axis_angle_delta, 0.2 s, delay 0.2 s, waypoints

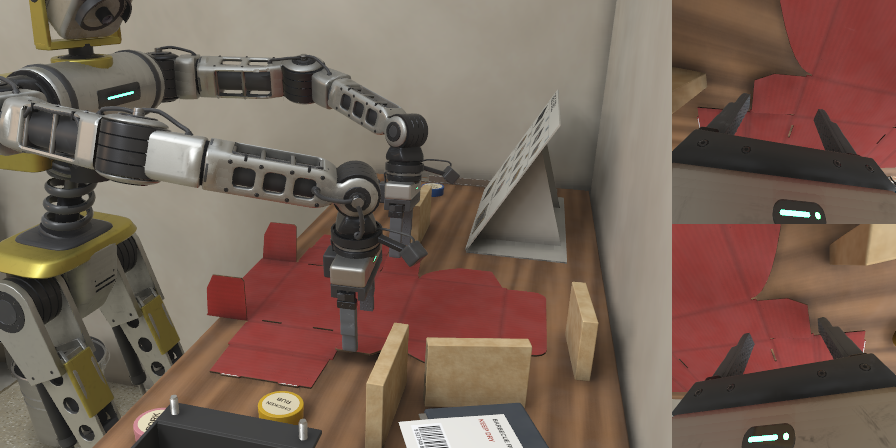R 608 -169 47, 0 13 -99, 7 -99 -13, 90. L 589 142 48, 2 -13 -99, 6 -99 13, 90. Base. Camera 869 -1007 515, -31 89 -34, 94 33 0

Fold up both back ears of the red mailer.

right position: 0.1 1.1 -2.5; rotation: -0.24 -0.25 -0.94 0.4
left position: -0.3 -0.6 -2.5
base: 0.0 0.0 0.0
